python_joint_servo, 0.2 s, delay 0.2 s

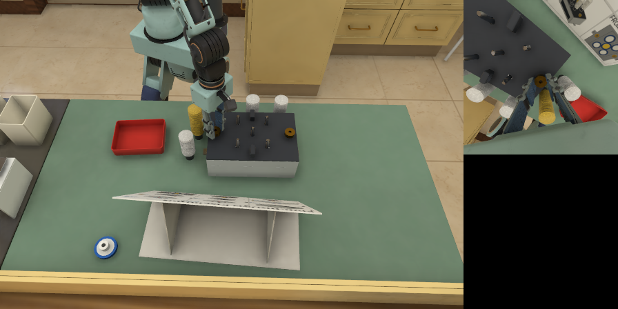R joints -26 24 26 117 -15 42 168, 319 311 124, 0 0 -100, 95 -30 0, 27. Torso joints 349. Camera 838 584 858, -51 -22 -83, -39 92 0
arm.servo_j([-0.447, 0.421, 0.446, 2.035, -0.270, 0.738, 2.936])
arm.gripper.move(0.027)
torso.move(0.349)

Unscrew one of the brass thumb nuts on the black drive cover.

arm.servo_j([-0.408, 0.427, 0.490, 2.036, -0.294, 0.742, 2.413])
arm.gripper.move(0.015)
